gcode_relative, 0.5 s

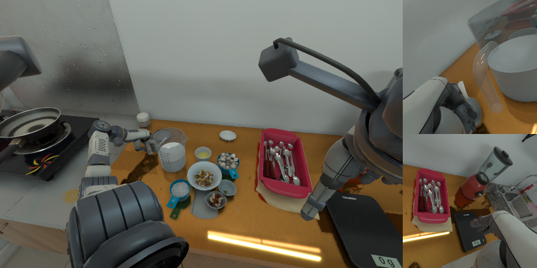R 318 63 329, 0 0 -100, 100 0 0, 96, tips 15 -12 123, 21 106 124, 4 106 125, -13 107 122, -28 104 102. L 218 615 14, 24 -17 -95, -96 -17 -21, 0, tips 22 -44 81, 17 -51 125, 6 -44 74, -10 -40 67, -22 -38 60. Camera 91 68 539, 46 61 -64, 80 -60 0

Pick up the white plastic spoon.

T2 G91 G1 X-47.6 Y-15.5 Z0.1 A0.8 B-0.2 C8.4 S0.0
T2 M100 (index) 0.2 0.9 -0.8
